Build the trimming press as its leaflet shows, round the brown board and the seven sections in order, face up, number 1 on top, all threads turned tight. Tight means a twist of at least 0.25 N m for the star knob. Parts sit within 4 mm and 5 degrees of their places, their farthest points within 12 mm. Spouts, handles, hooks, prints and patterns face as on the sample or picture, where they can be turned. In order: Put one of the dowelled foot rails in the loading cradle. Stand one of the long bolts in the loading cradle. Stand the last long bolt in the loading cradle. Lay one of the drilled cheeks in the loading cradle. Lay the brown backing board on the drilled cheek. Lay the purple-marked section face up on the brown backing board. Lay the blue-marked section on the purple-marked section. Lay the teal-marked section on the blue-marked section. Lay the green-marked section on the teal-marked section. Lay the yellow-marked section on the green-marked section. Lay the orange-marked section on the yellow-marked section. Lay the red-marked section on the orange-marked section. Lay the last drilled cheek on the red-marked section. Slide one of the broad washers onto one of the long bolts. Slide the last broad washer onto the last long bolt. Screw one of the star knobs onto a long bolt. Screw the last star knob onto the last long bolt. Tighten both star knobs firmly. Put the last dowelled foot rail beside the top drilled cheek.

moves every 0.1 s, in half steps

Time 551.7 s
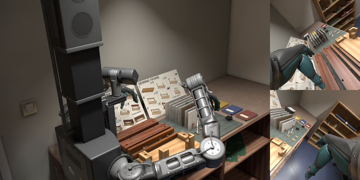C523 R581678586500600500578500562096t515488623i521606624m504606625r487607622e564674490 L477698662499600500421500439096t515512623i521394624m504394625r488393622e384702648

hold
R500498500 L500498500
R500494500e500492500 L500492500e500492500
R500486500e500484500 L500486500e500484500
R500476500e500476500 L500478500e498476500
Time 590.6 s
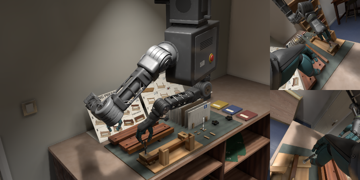C523 R500728602497600501403498474023t516528624i524566625m507565626r490540566e592680669 L456715618500600500404500471027t515475625i524433625m506432625r490460566e462646535

R528454521500460500500
R554470542500442498500
R576480561500430498500
R594488577500426498500
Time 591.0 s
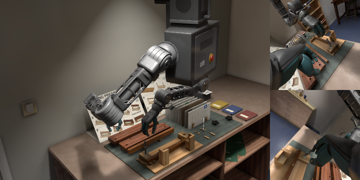C523 R509719609497600501419498441023t516528624i524566625m507565626r490540566e593678689 L456715618500600500404500471027t515475625i524433625m506432625r490460566e462646535

R603494582500426498500
R607500583498432496500
R607506583498434496500
R605508582500438496500
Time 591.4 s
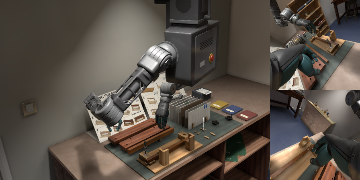C523 R531718626499600499457499410023t516528624i524566625m507565626r490540566e598664717 L456715618500600500404500471027t515475625i524433625m506432625r490460566e462646535

R605510584500442498500
R605512582500444498500
R605516582500446498500
R605516582500450498500
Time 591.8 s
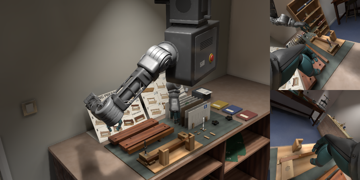C523 R552720642499600500496499400023t516528624i524566625m507565626r490540566e606648733 L456715618500600500404500471027t515475625i524433625m506432625r490460566e462646535

R605518582500454498500
R605520582502460498500
R604520580502464498500
R604522580500474498500
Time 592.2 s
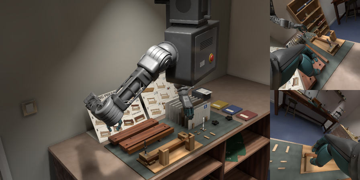C523 R573724659500600500524500403023t516528624i524566625m507565626r490540566e619633738 L456715618500600500404500471027t515475625i524433625m506432625r490460566e462646535

R603524582500486500500
R602526580
R594528573
R570528556
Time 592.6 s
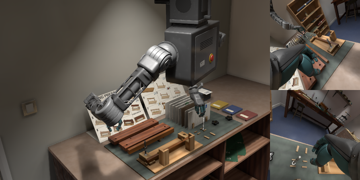C523 R594729675500600499530500405023t516528624i524566625m507565626r490540566e632618738 L456715618500600500404500471027t515475625i524433625m506432625r490460566e462646535

R546524535
R522514519
R509506507
hold
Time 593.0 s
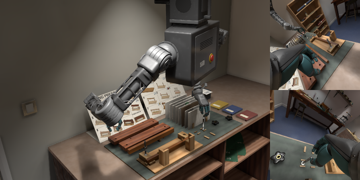C523 R600732680500600499530499405023t516528624i524566625m507565626r490540566e634615737 L456715618500600500404500471027t515475625i524433625m506432625r490460566e462646535

hold
hold
R496522502500498500500
R495544506
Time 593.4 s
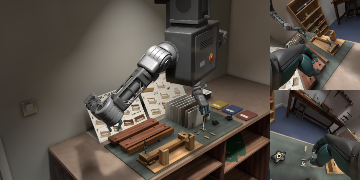C523 R600735680500600500531500405023t516528624i524566625m507565626r490540566e634617737 L456715618500600500404500471027t515475625i524433625m506432625r490460566e462646535

R496556504500498500500
R500554502
R500550500
R500542500e476530501
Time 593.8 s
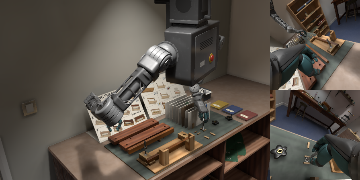C523 R600746680500600499532499405023t516528624i524566625m507565626r490540566e629625737 L456715618500600500404500471027t515475625i524433625m506432625r490460566e462646535

R500526500
hold
hold
hold
Rt499504500i500495500m500494500
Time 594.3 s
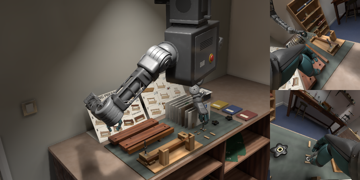C523 R600748680500600500532500405022t516528624i524566625m507565626r490540566e627627737 L456715618500600500404500471027t515475625i524433625m506432625r490460566e462646535

hold
Ri500495500m500494500
Rt500503501i500495500m500494500
Rt500503501i500495500m500494500
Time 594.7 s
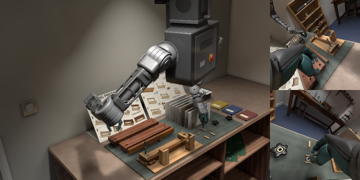C523 R600748680500600500532500405010t515532625i524559626m507557626r490540566e627627737 L456715618500600500404500471027t515475625i524433625m506432625r490460566e462646535

Rt500504500i500494500m500494500
Rt500507500i500494500m500495500
Rt500506500i500494500
Rt500503499i499498499m499498499
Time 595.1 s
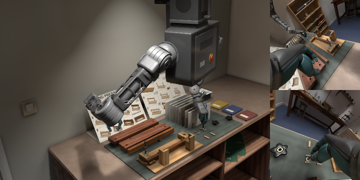C523 R600748680500600500532500405002t515536625i525554626m507552626r490540566e627627737 L456715618500600500404500471027t515475625i524433625m506432625r490460566e462646535

Rt501506497i498496498m499496497r500500499
R500498502t501507497r500500497
R498480500t501508498i499495499m500496499
R494460497498502498500i499494498r500500497
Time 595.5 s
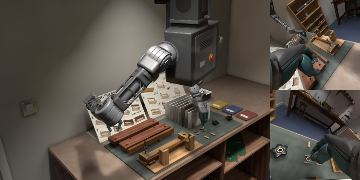C523 R599745681500600500532499405000t515538624i524554626m506549625r490540563e627626737 L456715618500600500404500471027t515475625i524433625m506432625r490460566e462646535

R481446488494506497500r500500497
R463442474491512495500
R435446454487516494500m500500499r500501498
R414454440483520494500
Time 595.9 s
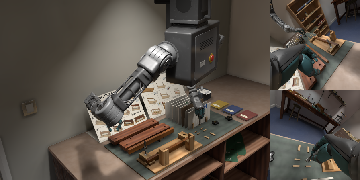C523 R593735676503600494525493403000t514538624i524554626m506548625r490540560e628623738 L456715618500600500404500471027t515475625i524433625m506432625r490460566e462646535

R401466430479522494500
R400478428479522494500i499495498m500498499r500501498
R399492430480522496500
R409504435480520498500
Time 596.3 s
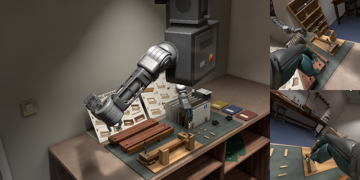C523 R570730659505597478507477403000t514539624i525554626m506548624r490542558e619634738 L456715618500600500404500471027t515475625i524433625m506432625r490460566e462646535

R435512454484518498500e457544489
R463518474488512499500
R485514490494508499500
R494506495
